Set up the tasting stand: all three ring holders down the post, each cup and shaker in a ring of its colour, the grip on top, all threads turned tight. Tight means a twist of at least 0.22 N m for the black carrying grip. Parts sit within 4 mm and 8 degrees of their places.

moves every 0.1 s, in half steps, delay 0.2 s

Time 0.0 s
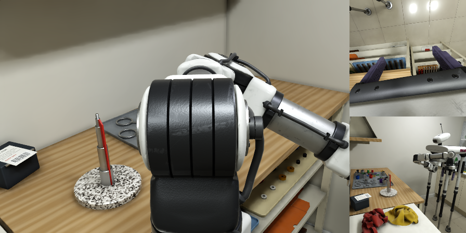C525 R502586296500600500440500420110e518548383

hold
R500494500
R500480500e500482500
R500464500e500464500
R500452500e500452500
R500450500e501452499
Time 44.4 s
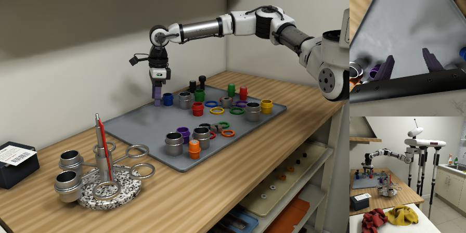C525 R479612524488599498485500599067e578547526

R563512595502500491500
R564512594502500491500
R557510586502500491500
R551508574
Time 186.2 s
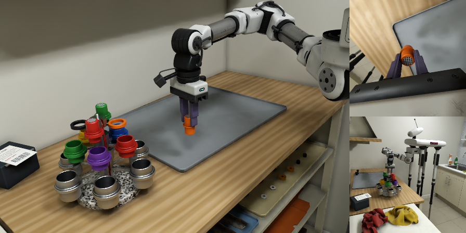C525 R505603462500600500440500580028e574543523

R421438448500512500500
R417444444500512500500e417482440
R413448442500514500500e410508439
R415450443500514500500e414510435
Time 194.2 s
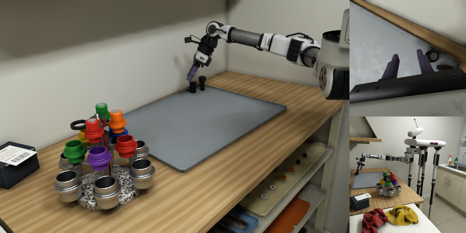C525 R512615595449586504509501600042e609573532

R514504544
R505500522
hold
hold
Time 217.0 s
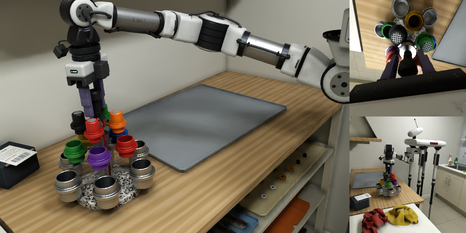C525 R448580432500600500521500598046e524544476

R500500500499392502500e499502502
R500500500500392500500e506484499
R500500500500392500500
R500500500499392502500
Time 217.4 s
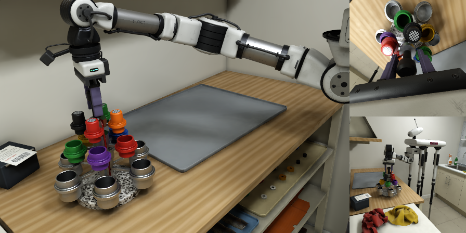C525 R448580432500600500446500584046e523546477

R500500500499392502500
R500500500499394502500
R500500500500394500500
R500500500500392500500
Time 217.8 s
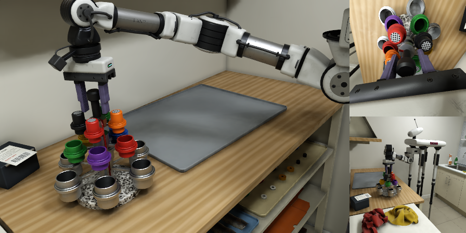C525 R448580432500600500403500522046e524545477

R500500500500392500500
R500500500500392500500e504486498
R500500500500392500500
R500498500499392502500
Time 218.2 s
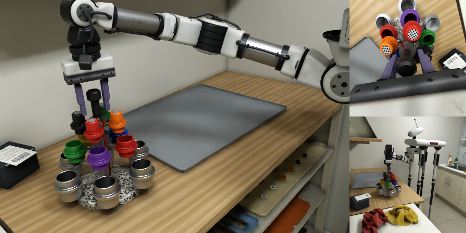C525 R448580432500600500415500448046e523546477

R500500500497392500500
R500500500500392500500
R500500500500392500500
R500500500500416500500
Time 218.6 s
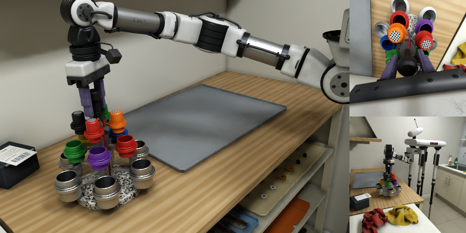C525 R448580432500600500476500403046e524545477

R500502500500458500500
R500500500500488500500
hold
hold
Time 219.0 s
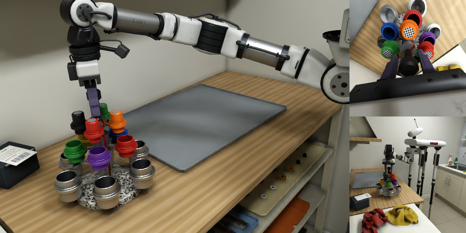C525 R448580432500600500524500403046e523546477

R500502500
R501502498500500500494
hold
hold
hold
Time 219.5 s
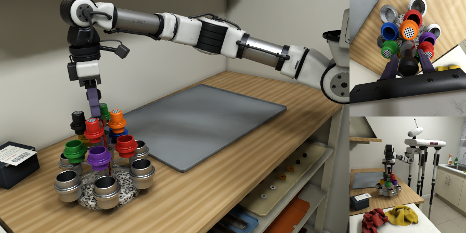C525 R448580432500600500524500403046e523546477

R500500500500500500494
hold
R499500502500500500494
hold
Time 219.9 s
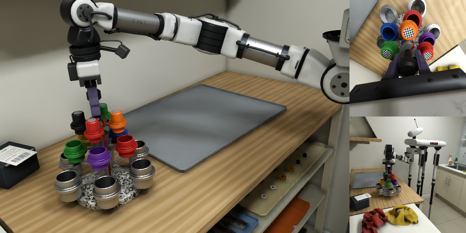C525 R449580432500600500524500403034e523546477

R499500502500508500500
R499500502500546500500
R499500502500586500494
R499500502500608500500
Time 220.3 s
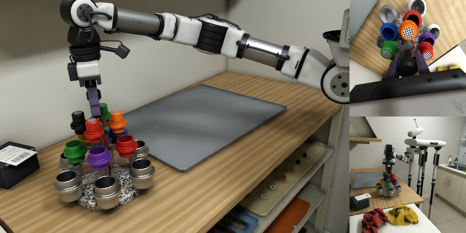C525 R449580432500600500524500403033e523546477

R499500502500614500500
R500500500501612498500
R500500500501612498500
R498500499501612498500
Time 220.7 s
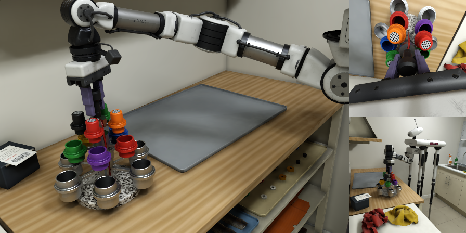C525 R449580432500600500455500411033e524544477

R498500499501612498500
R498500499500612497500
R498500499500612497500
R498500499500612497500
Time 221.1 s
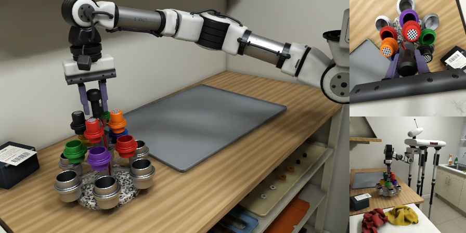C525 R449580432499600500404499471033e525543477

R497500498500612497500
R497500498500612497500
R497500498500612497500
R497502498500612497500
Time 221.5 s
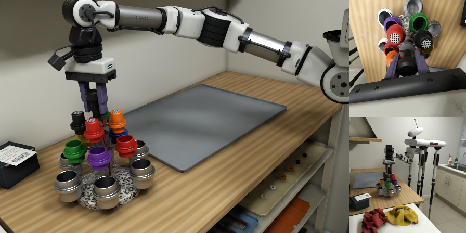C525 R449580432499600500408499540033e526540477

R497502498498612496500
R497502498498612496500
R497502498498612496500
R496502499498612499500
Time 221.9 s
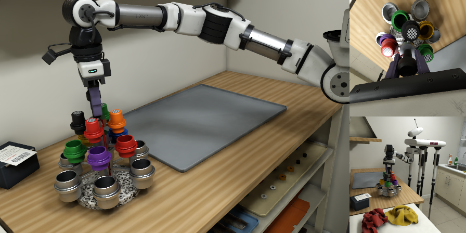C525 R449580432499600501475499597033e526538477

R496500499498612499500
R496500499498614499500
R496500499498614499500
R496500499498612499500
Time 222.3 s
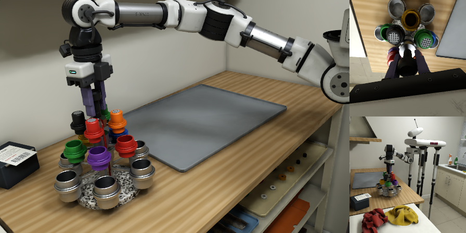C525 R449580432499600501552500585033e527535476

R496500499498612499500
R496500499498612499500
R497500500498612499500
R497500500498612499500e501492496
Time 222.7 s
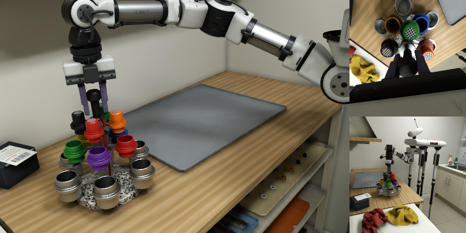C525 R449580432500600500598500520033e528532475

R497500500500604497510
R497500500500568497508
hold
R498500499498504499500
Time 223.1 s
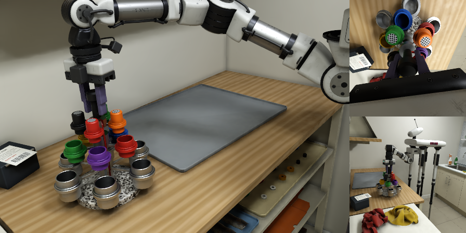C525 R449580432499600500584501445033e529530474

R501502498500492500500
R503500500500454500500
R500498500500412500500
R499498502500390500500
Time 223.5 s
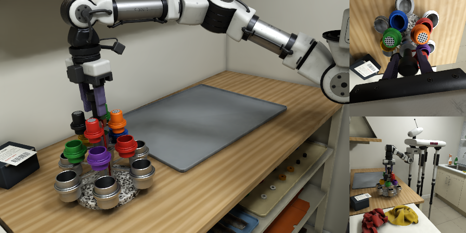C525 R448581432500600500577500437041e529530474

R500500500499386502500
R500500500499384502500
R500500500500384500500
R499500502500386500500
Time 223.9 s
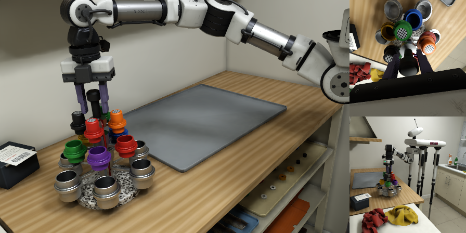C525 R448580432500600500600500502041e528533475

R500500500500386500500
R500500503499386502500
R500500500499384502500
R500502500499384502500
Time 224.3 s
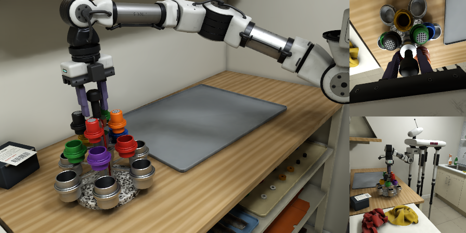C525 R448580432500600500566500575041e526536475

R500500500499386502500
R500500500499386502500
R500500500500386500500
R500500500500386500500
